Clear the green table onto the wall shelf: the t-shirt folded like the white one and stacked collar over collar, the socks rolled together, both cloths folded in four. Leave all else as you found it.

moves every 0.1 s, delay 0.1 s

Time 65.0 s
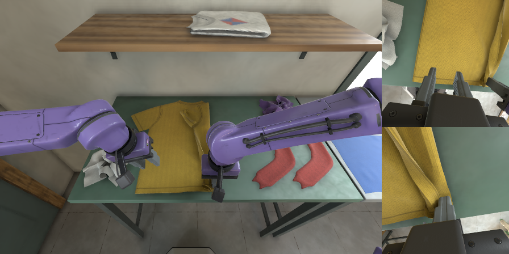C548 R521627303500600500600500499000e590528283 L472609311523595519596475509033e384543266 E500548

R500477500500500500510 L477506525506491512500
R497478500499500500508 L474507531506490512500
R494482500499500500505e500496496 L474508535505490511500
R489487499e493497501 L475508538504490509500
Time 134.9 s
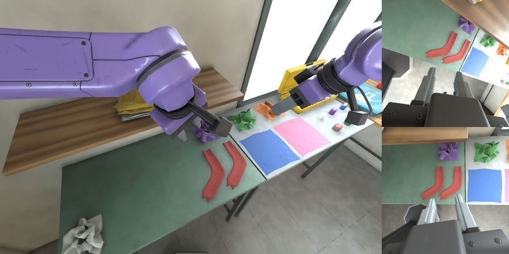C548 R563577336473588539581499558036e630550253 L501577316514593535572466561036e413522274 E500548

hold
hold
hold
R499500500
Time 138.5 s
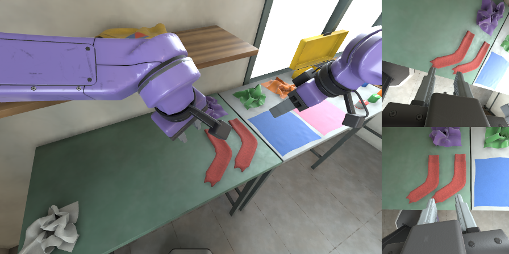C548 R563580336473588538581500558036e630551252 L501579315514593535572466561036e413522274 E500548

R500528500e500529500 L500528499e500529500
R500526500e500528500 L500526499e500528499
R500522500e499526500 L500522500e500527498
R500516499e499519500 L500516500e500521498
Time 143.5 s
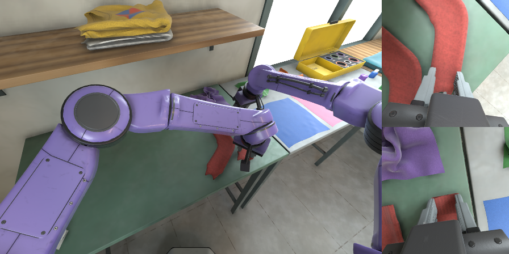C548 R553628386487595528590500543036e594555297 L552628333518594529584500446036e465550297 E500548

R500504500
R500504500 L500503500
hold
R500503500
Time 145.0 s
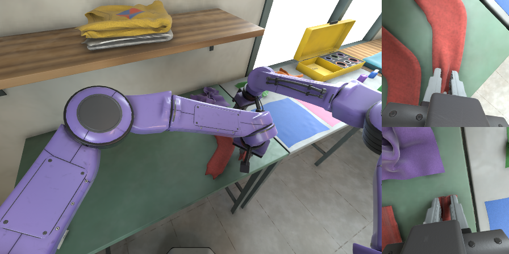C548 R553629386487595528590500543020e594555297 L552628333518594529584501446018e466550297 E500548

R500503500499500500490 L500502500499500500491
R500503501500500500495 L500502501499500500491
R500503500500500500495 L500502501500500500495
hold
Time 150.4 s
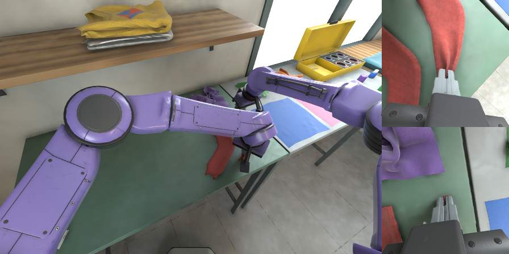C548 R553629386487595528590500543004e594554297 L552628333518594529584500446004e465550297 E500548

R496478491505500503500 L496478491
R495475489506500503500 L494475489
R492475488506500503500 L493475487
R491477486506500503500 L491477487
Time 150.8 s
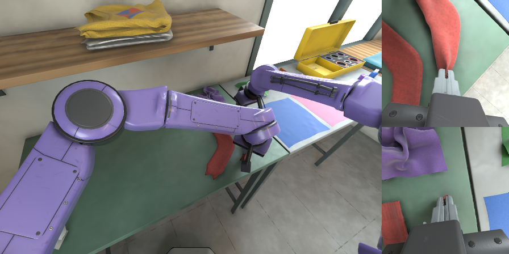C548 R552622383484593534590500543004e598549292 L551622330518594529584500446004e462545296 E500548

R489478485505500503500 L489478485
R486479483504500502500 L486479483
R484480481503500502500e508488488 L484480481
R481483482503500502500 L481484482
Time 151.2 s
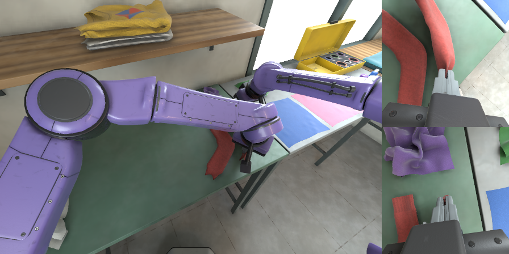C548 R548616379482590539590500543004e601544288 L548615326518594529584500446004e457540294 E500548

R480488483503500502500 L480488483
R479494487 L479494486
R478500489500500500500 L478500490
R476506493498499499500 L476507493
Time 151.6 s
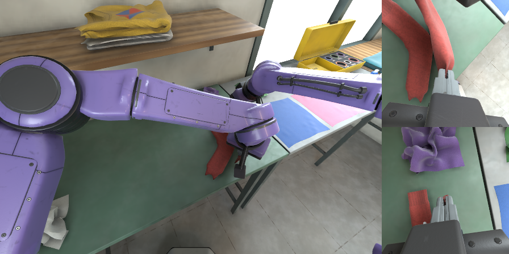C548 R542612374480589541590500543004e601541286 L542612321518594529584500446004e451536293 E500548

R474512495497499498500 L475512495
R474517497496500498500 L474516497
R475519498496500498500 L475518498
R476519499496500498500 L476520499
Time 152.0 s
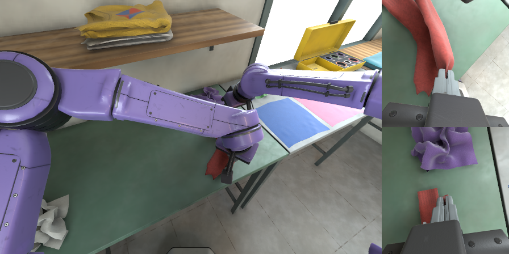C548 R536615372481590539590500543004e597540289 L535614319518594529584500446004e446536294 E500548

R477520499495500498500 L477520499
R479520500495500498500e479511516 L478521500
R480521501494500498500 L480521500
R483519501495500498500 L483519501
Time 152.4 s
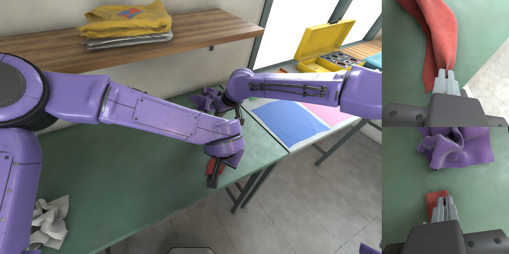C548 R528622372484593534590500543004e588543295 L527621319518594529584500446004e440537295 E500548

R487516501495500498500 L488516501
R492510500 L492510501
hold
hold
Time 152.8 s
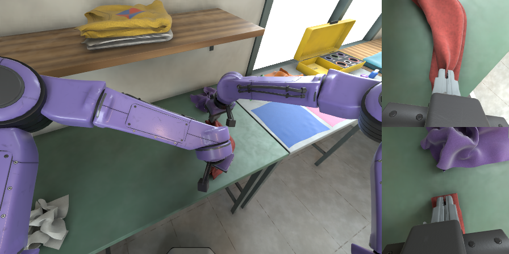C549 R524626372486595529590500543004e584545297 L523626319518594529584500446004e438538296 E500548

hold
hold
R500500500500500500509 L500500500500500500510
hold
hold
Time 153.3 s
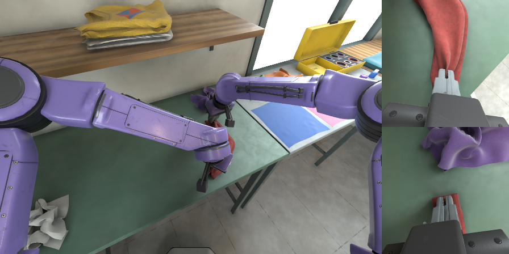C549 R524627372486595529590500543004e584546297 L523626319518594529584500446014e438538296 E500548

L500500500500500500497
hold
hold
hold
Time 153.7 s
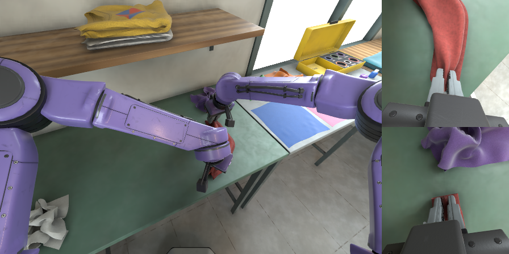C548 R524627372486595529590500543013e584546297 L523626319518594529584500446011e438538296 E500548

hold
R500499500500500500524 L500499500500500500526
R500497500 L500497500
R501490498502500500503 L499489499500500500522
R502477494505500501500 L497477498
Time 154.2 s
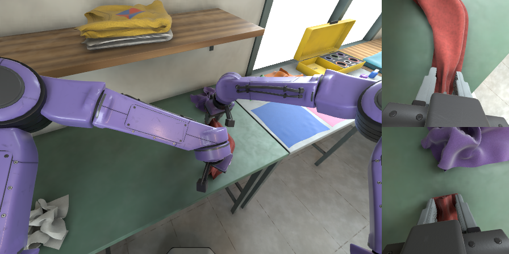C549 R524626372486595529590500543037e584545297 L523626319518594529584500446037e437538296 E500548

R504471489505498501500 L493469496499497499500
R505472486502496501500 L487469494497493498500
R506479483499494499503 L481474492496490498500e478487488
R506485482497493498500 L474477492495488498500
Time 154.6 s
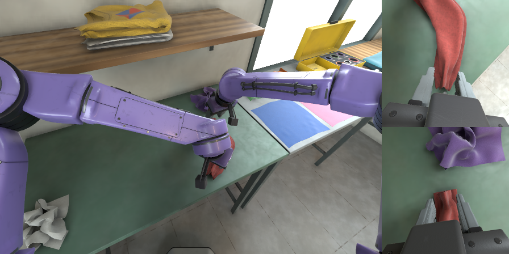C548 R525618369484593532589500545043e588540293 L520617318518594528586498450041e432534293 E500548

R506488481496493497500 L467480490495487498500
R506490479496493497500e513497492 L461481487495487498500
R505490477496493497503 L456484485495487498500
R505492476496493498500 L452485484495487498500
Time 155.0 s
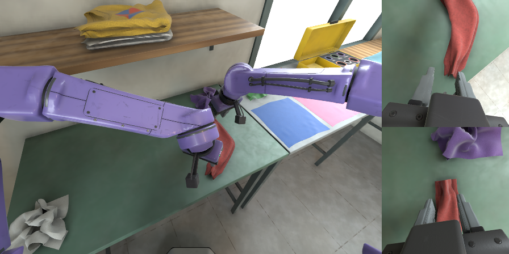C548 R527614363485595528586499551046e592538290 L510611315517595526592494462041e421531287 E500548

R505494475495493497500 L449488484494487498500
R504495474495493497500 L447489483494486498500
R503495473495493497503 L446491483494486498500
R503496472495493497500 L446493483495486498500
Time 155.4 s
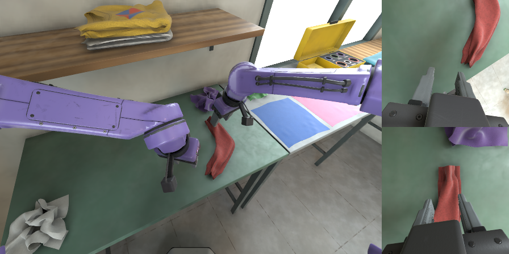C549 R528612355485596522582499558049e595537287 L495607310516596523596489476041e405532279 E500548

R504497471496492497500 L448495483495487498500
R503499470495492497500e510498492 L451497484496487498500
R502500469495491496500 L453499485496487499500
R499502467495490495500 L454500486497487499500
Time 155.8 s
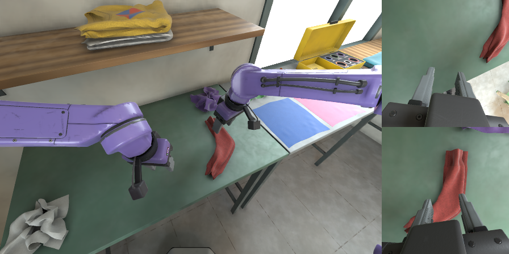C548 R529612348487598518577499564049e598535285 L481605305516596521598486488041e393536271 E500548

R496503465495489494500 L456500487497487499500
R492505462494489494500 L467500491498490500500
R492505467495491495500 L480500495
R494504477496494497500 L491500498
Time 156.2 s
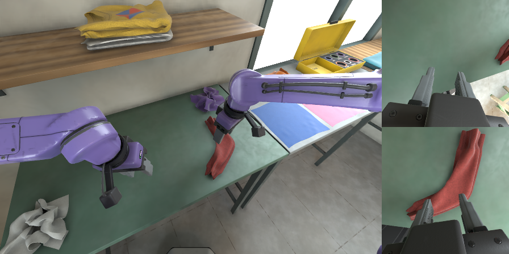C548 R528613336491599510568499573049e598533283 L467605301515597520599484503041e381544259 E500548

hold
R500501496
hold
hold
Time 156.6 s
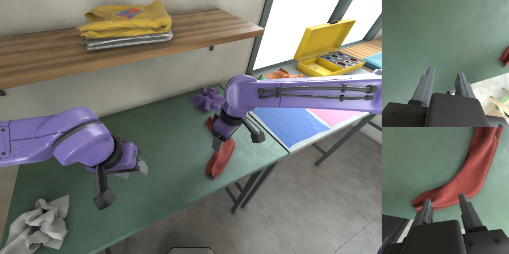C549 R527613331493599508566499575049e597533282 L465605301514597520599485504041e380544258 E500548

hold
R495501488500498498500e498499500
R491502476500496496500e495495499
R487504467500494495500
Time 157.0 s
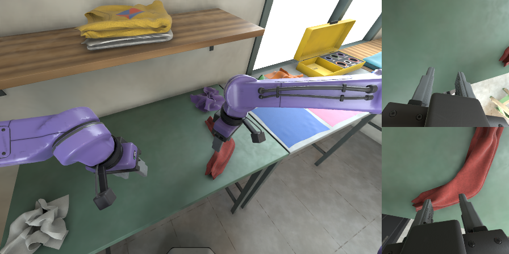C549 R526613330493600507565499576049e597532282 L465605301514597520599485504041e380544258 E500548

R487505465500493494497
R487508468499493494500
R489511471499493494500
R490513477499493495500
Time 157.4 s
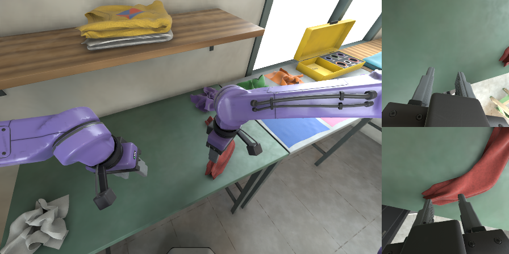C548 R523615320499600507559495580046e593529282 L465605301514597520599485504041e380544258 E500548

R492516481499494495500
R493520486
R495524490e489506511
R497520494
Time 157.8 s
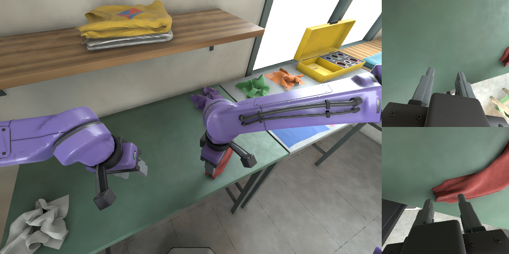C548 R520619314503600506554493584046e589528283 L465605301514597520599485504041e380544258 E500548

hold
hold
R500502499
hold
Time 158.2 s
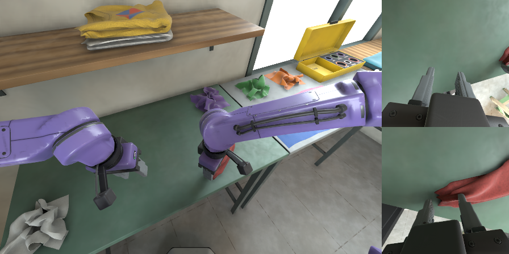C548 R519625313504600506554493584046e587530286 L465605301514597520599485504041e380544258 E500548

hold
R500501500
R500504500
R500509500
R500513500
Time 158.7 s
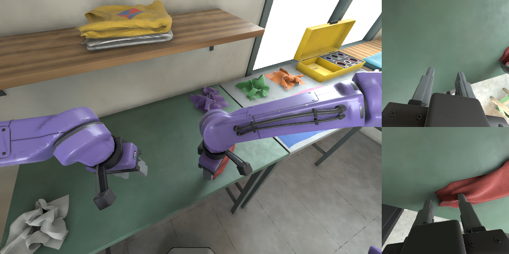C548 R519625313504600506554493584046e587530286 L465605301514597520599485504041e380544258 E500548

R500514500
R500511500
R500508500
R500505499
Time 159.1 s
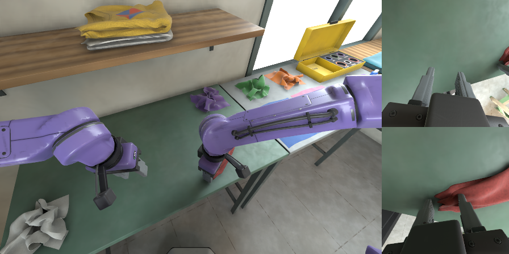C549 R519629313504600506554493584046e586531287 L465605301514597520599485504041e380544258 E500548

hold
R500501500
hold
hold
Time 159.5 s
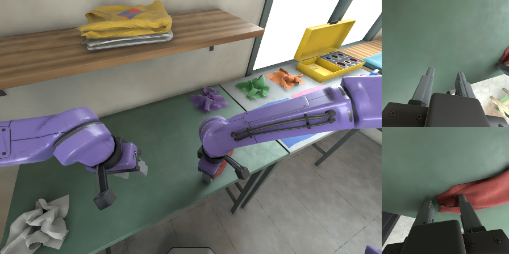C548 R519630313504600506554492584046e586531288 L465605301514597520599485504041e380544258 E500548

hold
R500501500500499500479
hold
R500502499
R500502499499500500500
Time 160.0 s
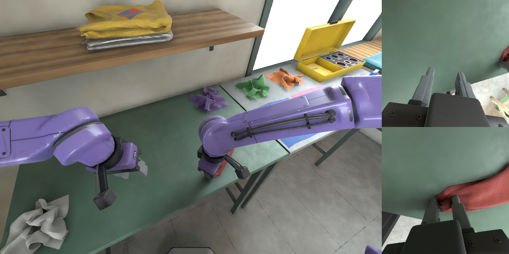C548 R519629313504600507554492584025e586531288 L465605301514597520599485504041e380544258 E500548

R500502499499500500490
R500502499499500500490
R500502499499500500492
R501502499499500500492
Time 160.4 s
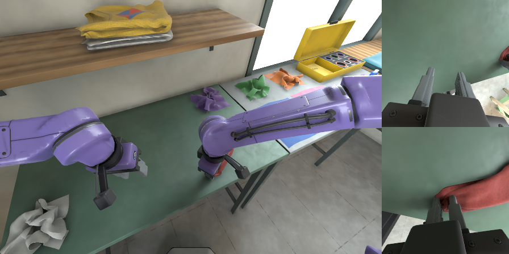C548 R519629313504600507554492584014e586531288 L465605301514597520599485504041e380544258 E500548

hold
hold
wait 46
R501498500497500502500
R501494500494500504500
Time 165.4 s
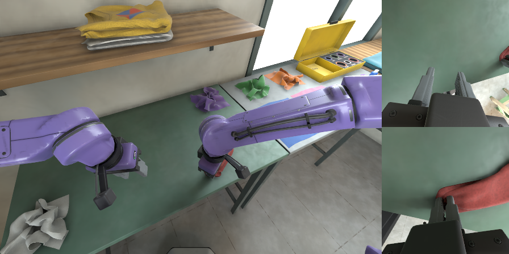C548 R519629313504600506554493584008e586531288 L465605301514597520599485504041e380544258 E500548

R501490501490500506500
R502486503487500508495
R503486504486500509500
R503488505485500510500
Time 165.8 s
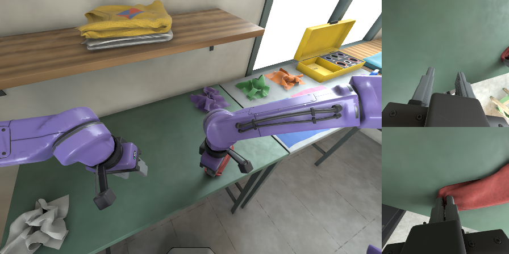C548 R520626313498600496554505584004e592535287 L465605301514597520599485504041e380544258 E500548

R504490506485500510500
R505491507484500510500
R506493509484500510500
R506494509484500510500
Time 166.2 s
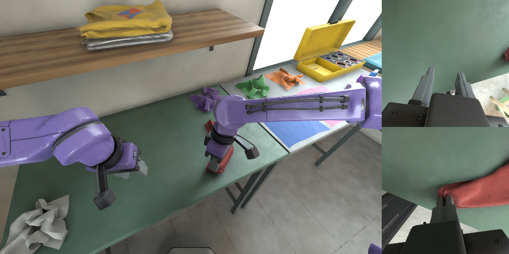C548 R521623315487597480552524582004e597540288 L465605301514597520599485504041e380544258 E500548

R506496510485500510500
R506498509485500510500e509523507
R506500509485500510500
R506502510485500510500
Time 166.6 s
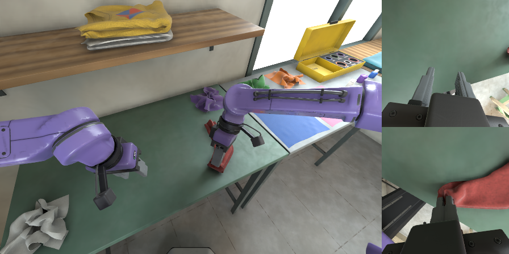C548 R523622318479592466549540577004e599545290 L465605301514597520599485504041e380544258 E500548

R507503510485500510500
R507504510485500510500
R506505509486500509500
R505506508488500508500
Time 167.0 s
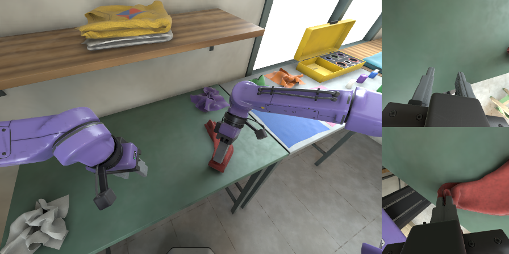C548 R525623321468581450543559568004e600554293 L465605301514597520599485504041e380544258 E500548

hold
R502503503
hold
hold
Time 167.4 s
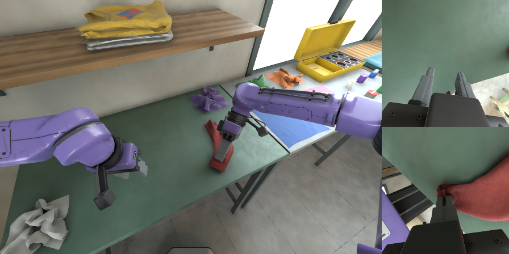C549 R526624323464575444540567563004e599557294 L465605301514597520599485504041e380544258 E500548

hold
R502501503
R504501506500500500510
R505500508500500500509
R506497509500500500507
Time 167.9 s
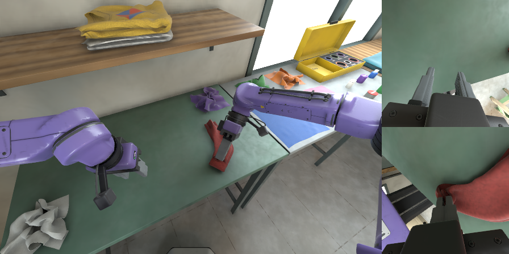C548 R526624323464574444540567563014e599557295 L465605301514597520599485504041e380544258 E500548

R505493509501500499500
R506489509502500498509
R506487508504500497500
R505486507505500496505
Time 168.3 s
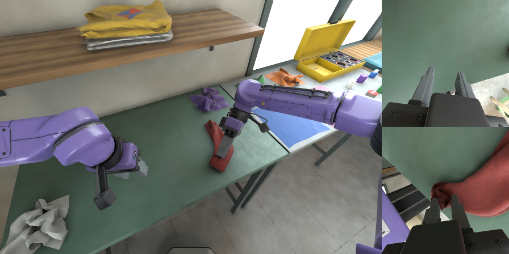C549 R528623326465575444540566563023e599556295 L465605301514597520599485504041e380544258 E500548

R503487504509500494500
R500488500512500492506e504484491
R497489496515500491500
R495490492517500490505
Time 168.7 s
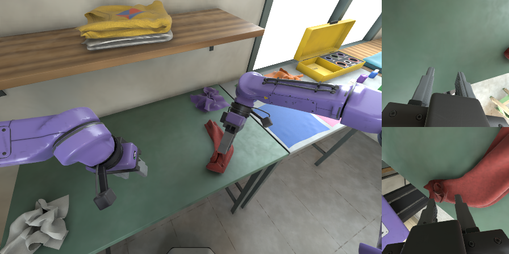C549 R529618328470582452545557569034e599551292 L465605301514597520599485504041e380544258 E500548

R493491490518500489500
R492493488518500489504
R493495489517500489500
R493497490517500489500
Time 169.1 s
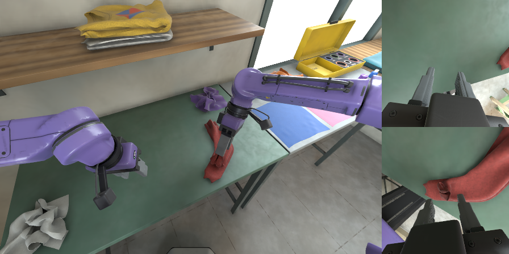C548 R527615325480593469550537578043e600543288 L465605301514597520599485504041e380544258 E500548

R495499491517500489500
R495502492518500488500
R496504494518500488500e489480493
R497506495517500489500
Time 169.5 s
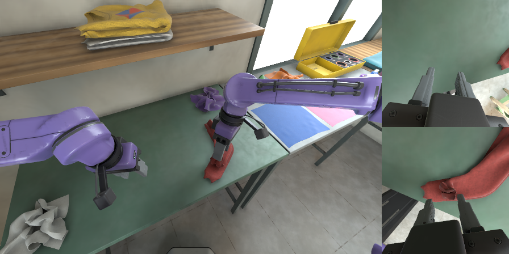C548 R525615322492599487553515583043e597536285 L465605301514597520599485504041e380544258 E500548

R497507496515500490500
R498507497512500492500
R499505498508499495500
hold
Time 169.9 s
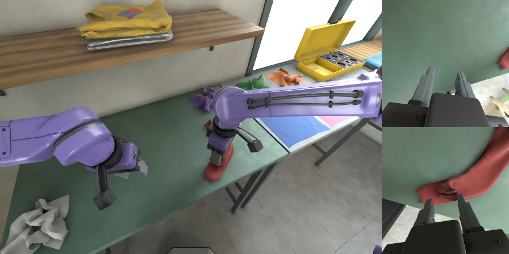C548 R525618321502600503554497584043e593531284 L465605301514597520599485504041e380544258 E500548

hold
R500501500501500500500
hold
hold
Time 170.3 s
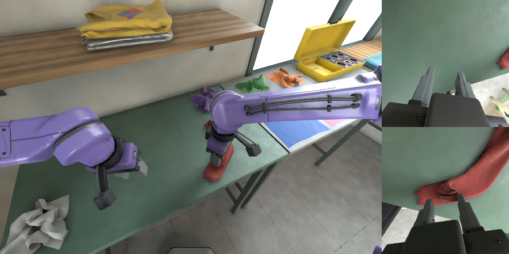C548 R525618321504600505554494584043e593531284 L465605301514597520599485504041e380544258 E500548

hold
R496500491
R491500483499500500497
R488501477
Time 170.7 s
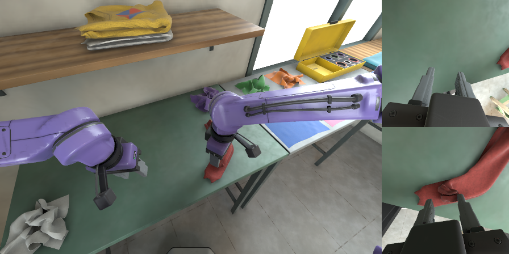C549 R524618319503600506554493584040e592530284 L465605301514597520599485504041e380544258 E500548

R487502476
R488504479
R490505482
R493508487499500501500
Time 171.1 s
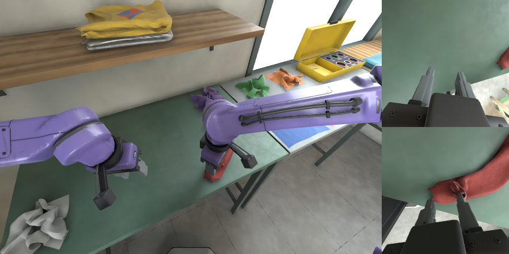C548 R520619312504600505554494584040e589528283 L465605301514597520599485504041e380544258 E500548

R495512490e497504505
R497518493e496507508
R498521496e495509510
R499517498
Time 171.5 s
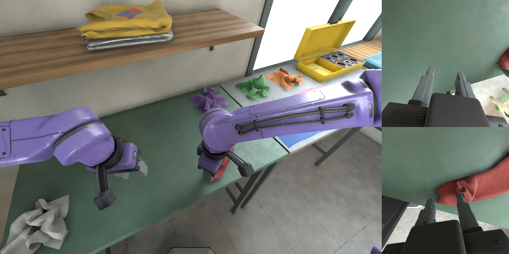C548 R518624309503600504554495584040e588530285 L465605301514597520599485504041e380544258 E500548

hold
hold
hold
R500501500
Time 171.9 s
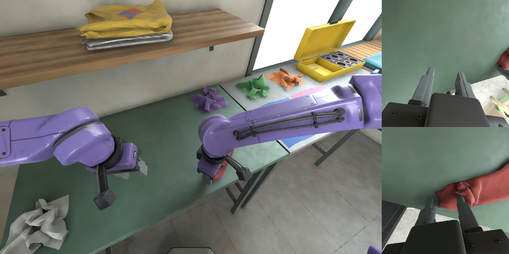C548 R518626309503600504554495584040e587531286 L465605301514597520599485504041e380544258 E500548

hold
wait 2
R500501500
R500504500
R500507500
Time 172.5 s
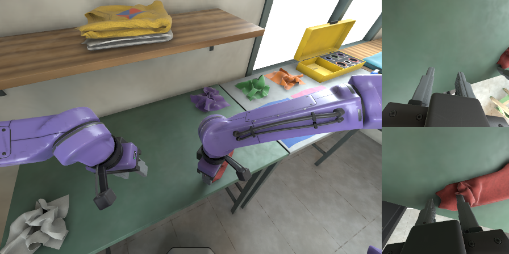C548 R518627309503600504554495584040e587531287 L465605301514597520599485504041e380544258 E500548

R500509500
R500509500
R500507500
hold
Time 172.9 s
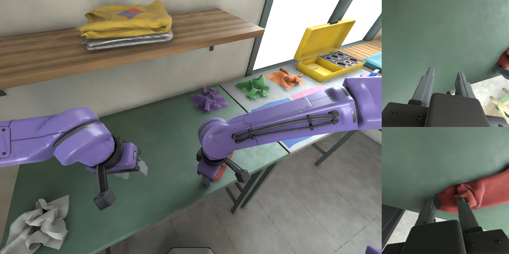C548 R518629309503600504554495584040e586531287 L465605301514597520599485504041e380544258 E500548

hold
hold
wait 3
R500501500500500500490
R500501500500500500490
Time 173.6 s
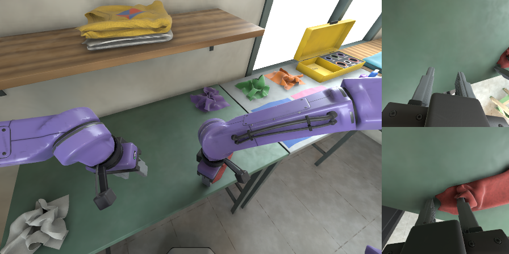C548 R518630309503600504554495584030e586532288 L465605301514597520599485504041e380544258 E500548

R500501500500500500492
hold
hold
R500501500
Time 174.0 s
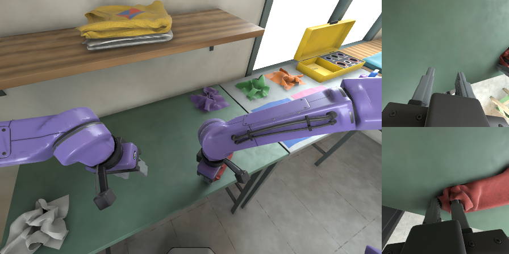C548 R518630309503600504554495584022e586532288 L465605301514597520599485504041e380544258 E500548

R500502500500500500490
R500501500500500500490
R500501500500500500494
R500501500500500500494
